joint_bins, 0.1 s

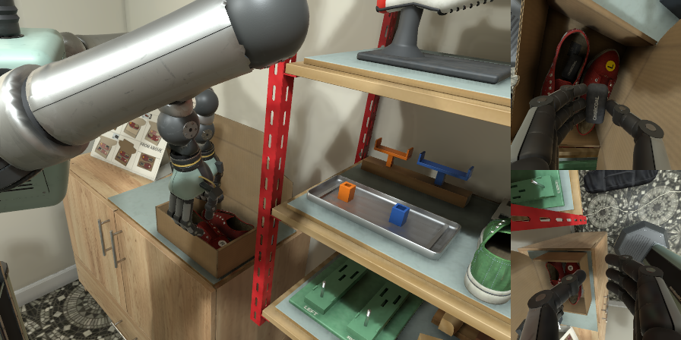R joints 120 25 -114 142 -63 -3 -1, 365 -87 298, 19 8 -98, -89 -41 -20, 28, tips 0 -24 144, 23 22 147, 0 22 146, -23 22 146. L joints 96 39 -117 116 -72 -18 28, 481 221 174, 18 13 -97, 73 64 23, 27, tips 0 23 144, 23 -21 146, 0 -21 146, -23 -22 146. Torso joints 859. Base. Camera 199 -739 755, 36 82 -44, 92 -38 6

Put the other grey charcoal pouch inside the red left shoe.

128 128 128 128 128 128 128 58 128 128 128 128 128 128 128 128 128 128 128 128 126 117 129 118 131 126 113 24 128 128 128 128 128 128 128 128 128 128 128 128 128 128 128 128
